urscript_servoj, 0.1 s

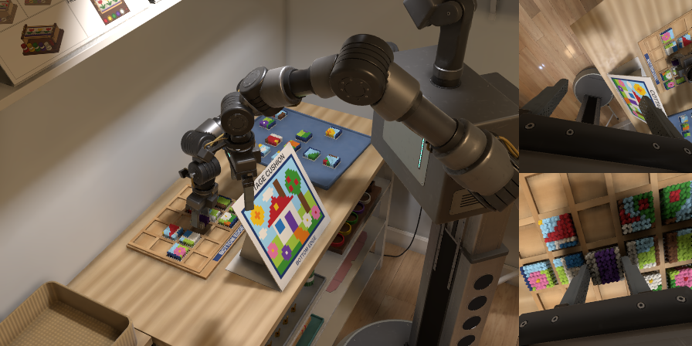R joints 66 35 -86 65 -70 -24 -18, 592 -371 62, 12 -13 -98, -72 -70 1, 49. L joints 136 -13 -139 83 -31 50 -166, 536 -20 435, 0 0 -100, 0 -100 0, 110. Torso joints 847. Base. Camera 786 1043 1330, -21 -76 -61, -96 29 -3
servoj([1.1446, 0.6076, -1.4945, 1.1356, -1.2141, -0.4124, -0.3119]) # right
rq_move(142) # right
servoj([2.3754, -0.2342, -2.4322, 1.4567, -0.5325, 0.8765, -2.8917]) # left
rq_move(0) # left
set_torso([0.847])
set_base([0.000, 0.000, 0.0000])

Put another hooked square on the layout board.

servoj([1.1282, 0.6012, -1.4981, 1.1136, -1.1839, -0.4083, -0.3326]) # right
rq_move(164) # right
servoj([2.3750, -0.2345, -2.4325, 1.4556, -0.5325, 0.8772, -2.8920]) # left
set_base([0.000, 0.000, -0.0003])
